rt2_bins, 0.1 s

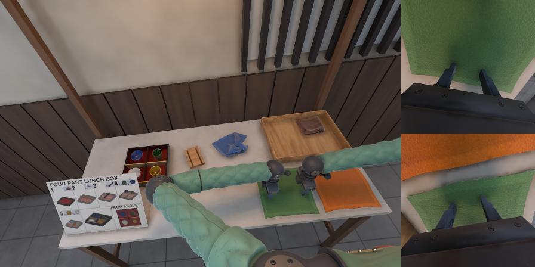R 557 -86 817, 0 0 -100, -100 0 0, 57. L 556 85 818, 0 0 -100, -100 0 0, 55. Base. Camera 46 353 1878, 67 4 -74, -6 -99 -10

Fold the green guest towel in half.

0 128 128 128 128 128 128 130 128 128 128 128 128 128 127 128 128 128
